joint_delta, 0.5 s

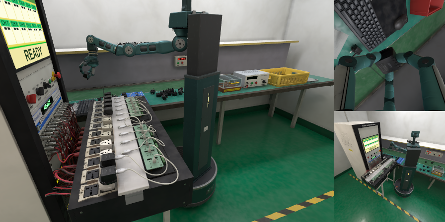R joints -44 78 33 13 -109 35, 571 479 264, 52 30 -80, 82 8 56, 35, tips 0 -27 151, 19 11 151, -23 13 152. Torso joints 590. Base. Camera -794 922 540, 68 -61 -41, -68 -74 -2

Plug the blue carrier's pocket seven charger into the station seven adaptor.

R447499496450503373485t500527486i470483480m534480477 B500500500
